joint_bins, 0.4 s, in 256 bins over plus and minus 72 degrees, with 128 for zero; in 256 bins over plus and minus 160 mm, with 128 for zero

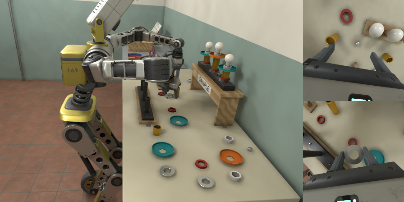R joints 108 41 -111 122 -99 48 31, 421 -51 125, 30 41 -86, 81 -58 0, 56. L joints 102 47 -104 83 -81 86 -145, 512 276 122, 0 0 -100, 0 100 0, 110. Torso joints 377. Base. Camera 153 -1155 618, 13 89 -43, 99 -12 7

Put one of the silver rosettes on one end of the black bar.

129 100 140 117 149 129 109 91 128 128 128 128 128 128 128 255 128 128 128 128
